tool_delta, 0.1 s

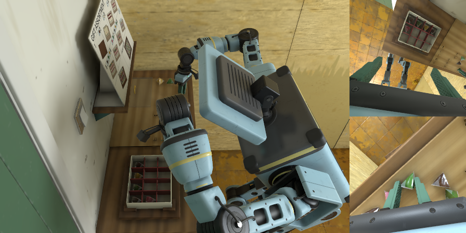R 20 1125 1253, -10 98 -19, -43 -21 -88, 30. L -23 779 610, -5 99 16, -18 -16 97, 110. Camera 1150, -1 72 69, 100 1 0

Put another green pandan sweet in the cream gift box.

R500502490500500500496 L500500500500500500500
